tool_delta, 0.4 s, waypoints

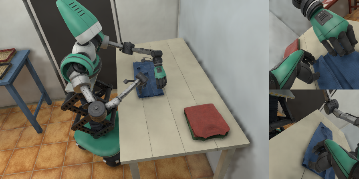R -57 900 1045, -1 100 4, -9 -4 100, 32, tips 15 24 125, 21 70 125, 4 71 125, -12 71 121, -28 73 109. L 74 895 1078, -1 100 -3, -10 3 99, 33, tips 15 -23 124, 21 -70 125, 4 -71 125, -12 -71 121, -27 -73 109. Base. Camera 1751, -7 65 76, 99 11 0

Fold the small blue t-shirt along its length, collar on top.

R501500505501500500500t500500500i500500500m500501500r500500500l500500500 L500480513499500500499t500500500i500500500m500499500r500500500l500500500
